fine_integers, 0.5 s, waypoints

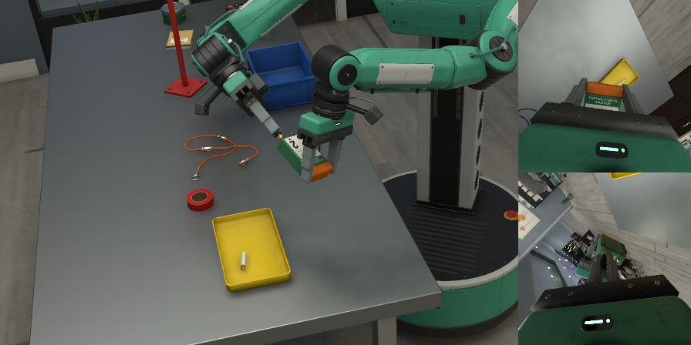R 760 -169 243, 43 78 -46, -67 -8 -74, 9. L 798 -65 186, 26 -12 -96, 90 -33 28, 65. Camera 1951 413 1077, -72 -38 -58, -40 91 -11
76002,-16892,24342,-17611,10554,460,882,79784,-6466,18608,23627,16494,2067,6476

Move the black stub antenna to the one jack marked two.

75976,-17038,24464,-10371,18536,6728,46,79746,-6477,18679,23628,16485,2066,5476
